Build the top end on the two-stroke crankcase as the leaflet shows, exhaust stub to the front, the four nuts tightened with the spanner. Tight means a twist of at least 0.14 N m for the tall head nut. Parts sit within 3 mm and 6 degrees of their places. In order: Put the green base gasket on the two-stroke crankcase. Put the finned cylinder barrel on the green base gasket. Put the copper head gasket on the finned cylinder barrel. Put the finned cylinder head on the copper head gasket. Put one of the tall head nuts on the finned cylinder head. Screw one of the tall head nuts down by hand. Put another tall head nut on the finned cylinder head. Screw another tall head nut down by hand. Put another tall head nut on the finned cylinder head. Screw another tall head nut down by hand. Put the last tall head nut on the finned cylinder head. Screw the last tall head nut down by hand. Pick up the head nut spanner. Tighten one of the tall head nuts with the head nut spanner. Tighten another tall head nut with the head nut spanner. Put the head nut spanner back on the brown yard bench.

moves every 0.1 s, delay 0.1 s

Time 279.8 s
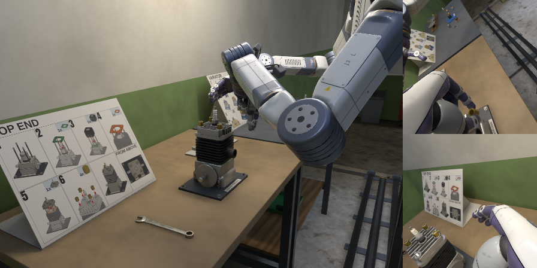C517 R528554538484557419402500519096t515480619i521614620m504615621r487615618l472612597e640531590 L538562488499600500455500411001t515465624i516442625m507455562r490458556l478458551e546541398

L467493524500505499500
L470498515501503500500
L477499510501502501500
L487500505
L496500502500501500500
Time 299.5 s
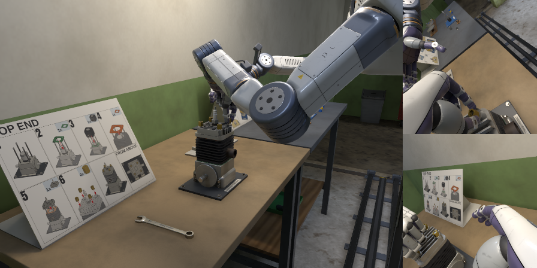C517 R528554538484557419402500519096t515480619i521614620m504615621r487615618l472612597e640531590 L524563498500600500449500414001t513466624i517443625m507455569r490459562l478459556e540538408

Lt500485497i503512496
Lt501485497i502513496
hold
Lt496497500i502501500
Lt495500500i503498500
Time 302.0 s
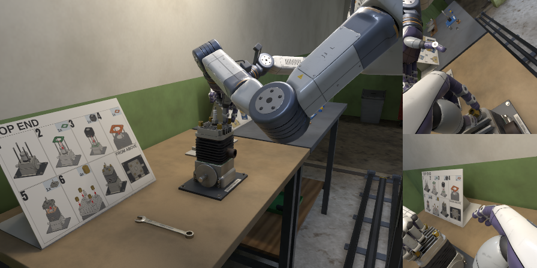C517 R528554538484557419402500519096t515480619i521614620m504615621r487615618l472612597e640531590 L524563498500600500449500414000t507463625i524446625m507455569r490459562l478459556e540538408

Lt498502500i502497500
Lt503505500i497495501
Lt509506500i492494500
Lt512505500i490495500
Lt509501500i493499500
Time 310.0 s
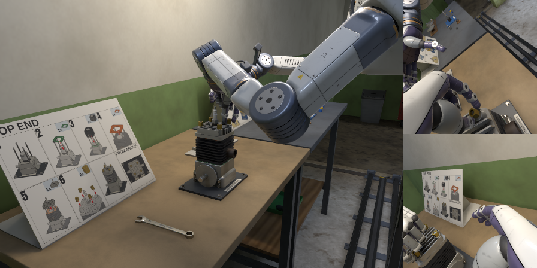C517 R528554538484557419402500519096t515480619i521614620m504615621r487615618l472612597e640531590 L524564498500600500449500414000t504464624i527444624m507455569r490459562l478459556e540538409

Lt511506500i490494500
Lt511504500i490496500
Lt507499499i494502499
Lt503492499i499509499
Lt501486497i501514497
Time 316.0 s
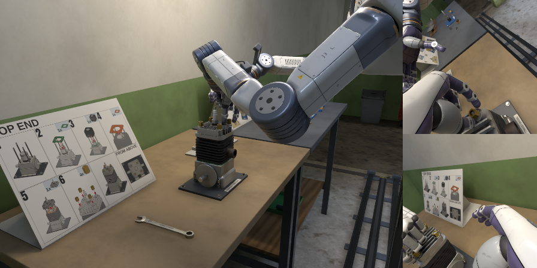C517 R528554538484557419402500519096t515480619i521614620m504615621r487615618l472612597e640531590 L524564498500600500449500414003t507466625i524441625m507455569r490459562l478459556e540538408

Lt508500499i493501500
Lt504493498i498507498
Lt501487497i501513497
Lt501486497i502513496
Lt498488497
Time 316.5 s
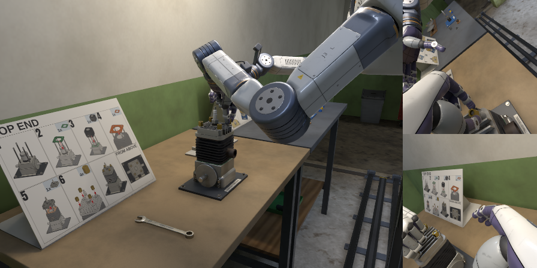C517 R528554538484557419402500519096t515480619i521614620m504615621r487615618l472612597e640531590 L524564498500600500449500414002t516466624i516442625m507455569r490459562l478459556e540538408

Li502512496
Lt498487497i503512496
Lt498487497
Lt499486497i504513496
Lt500485496
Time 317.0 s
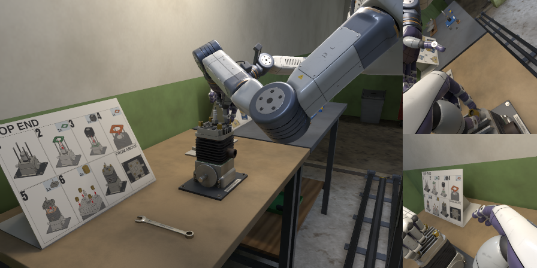C517 R528554538484557419402500519096t515480619i521614620m504615621r487615618l472612597e640531590 L524564498500600500449500414001t513465625i518443625m507455569r490459562l478459556e540538408

hold
L500501501t502485497i500512496
Li499512496
Lt496498500i503500500
Lt495501500i504497500
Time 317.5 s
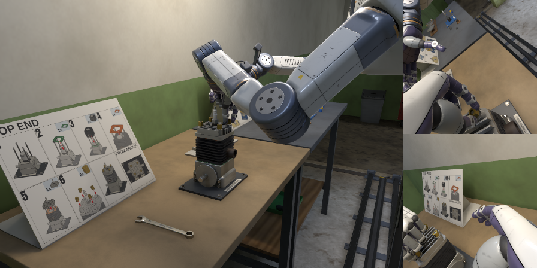C517 R528554538484557419402500519096t515480619i521614620m504615621r487615617l472612597e640531590 L524564498500600500449500414000t507463625i524447625m507455569r490459562l478459556e540538408

Lt497502500i503496500
Lt502504500i499494500
Lt508506500i493494500
Lt511505500i489495500
Lt510502499i492499500
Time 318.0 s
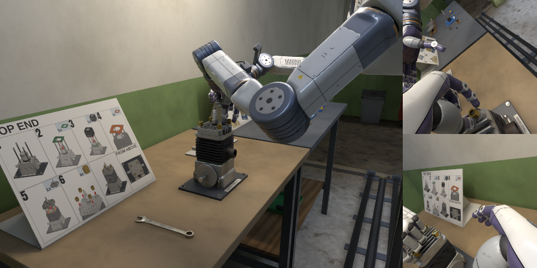C517 R528554538484557419402500519096t515480619i521614620m504615621r487615618l472612597e640531590 L524564498500600500449500414005t509468625i522439625m507455569r490459562l478459556e540538409

Lt506496498i496505499
Lt502489497i500511497
Lt501486497i502514497
Lt498487497
Li502512496
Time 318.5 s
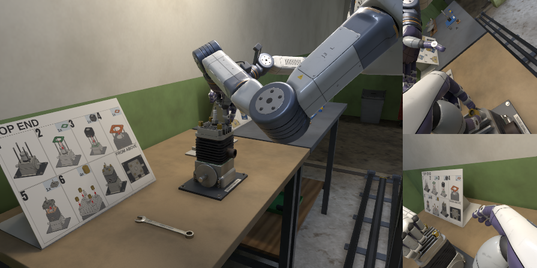C517 R528554538484557419402500519096t515480619i521614620m504615621r487615617l472612597e640531590 L524564498500600500449500414002t516466624i516443625m507455569r490459562l478459556e540538409

Li502512495
Lt499487496i503512495
Lt499486497
Lt500485497i503512496
Lt501485497
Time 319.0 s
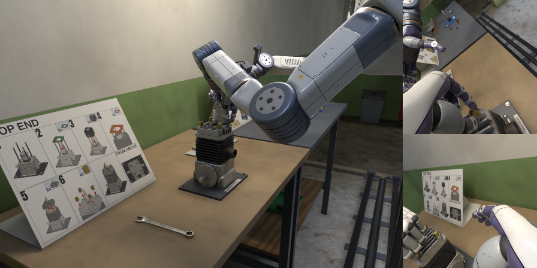C517 R528554538484557419402500519096t515480619i521614620m504615621r487615618l472612597e640531590 L524564498500600500449500414001t512466625i520444625m507455569r490459562l478459556e540538408

Lt502485497i501512496
Li500512496
Lt497497500i503501500
Lt495500499i504499500
Li504497500
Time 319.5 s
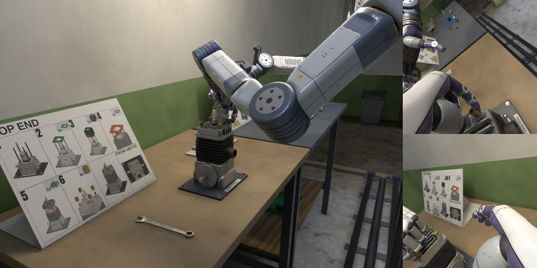C517 R528554538484557419402500519096t515480619i521614620m504615621r487615618l472612597e640531590 L524564498500600500449500414000t507463625i525446625m507455569r490459562l478459556e540538409

Lt499503499i500496500
Lt506506500i495494500
Lt510506500i490494500
Lt511504500i490496500
Lt507498499i494502499
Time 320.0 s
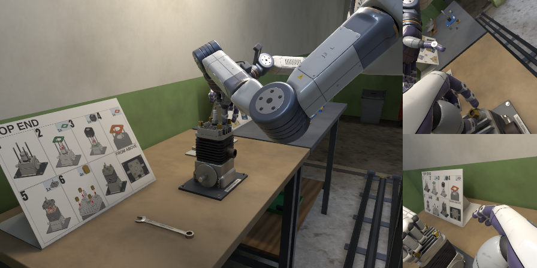C517 R528554538484557419402500519096t515480619i521614620m504615621r487615617l472612597e640531590 L524564498500600500449500414007t511469624i520439625m507455569r490459562l478459556e540538409

Lt504491498i499509498
Lt501487497i501514497
Lt498487497i502513497
hold
Lt498487497
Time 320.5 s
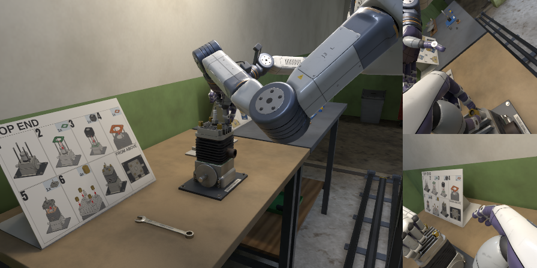C517 R528554538484557419402500519096t515480619i521614620m504615621r487615618l472612597e640531590 L524564498500600500449500414002t515466624i516443625m507455569r490459562l478459556e540538409

Li503512496
Lt499486497
Lt500485496i503512495
Li502512496
Lt502485497i502512496
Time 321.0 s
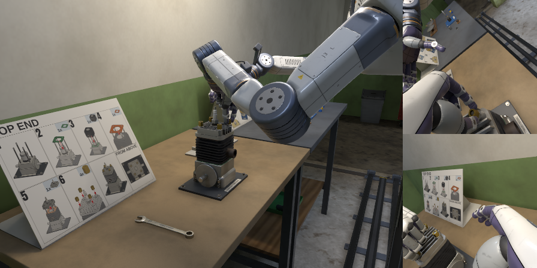C517 R528554538484557419402500519096t515480619i521614620m504615621r487615618l472612597e640531590 L524564498500600500449500414000t510465625i520444625m507455569r490459562l478459556e540538408

Li501512496
Lt497497500i502502500
Lt496499500i503499500
Lt495501500i504498500
Lt498502499i502497499
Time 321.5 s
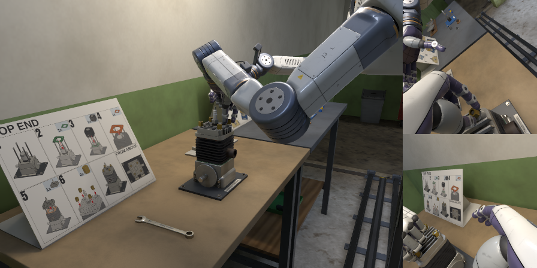C517 R528554538484557419402500519096t515480619i521614620m504615621r487615617l472612597e640531590 L524564498500600500449500414000t505464625i525445625m507455569r490459562l478459556e540538409

Lt503504500i497495500
Lt509506500i492494500
Lt512505500i490495500
Lt509501499i492499499
Lt505494499i497506499
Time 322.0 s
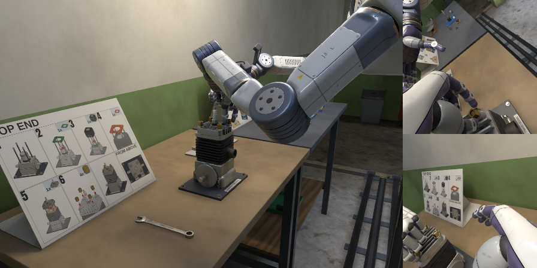C517 R528554538484557419402500519096t515480619i521614620m504615621r487615617l472612597e640531590 L524564498500600500449500414007t514469625i518438625m507455569r490459562l478459556e540538409

Lt502488498i501512498
Lt501486497i502514497
Lt498487496
Li502512496
Lt498487496
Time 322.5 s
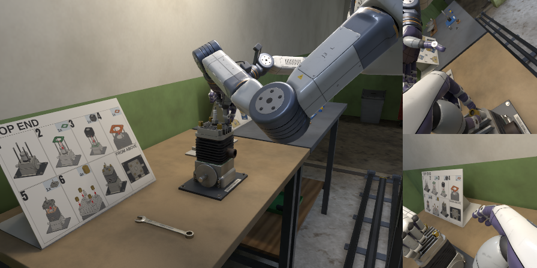C517 R528554538484557419402500519096t515480619i521614620m504615621r487615618l472612597e640531590 L524564498500600500449500414002t515466625i516443625m507455569r490459562l478459556e540538409

Li503512495
Lt499486496i503512495
Lt500485497i504512496
Li503512496
Lt501485497i501512496
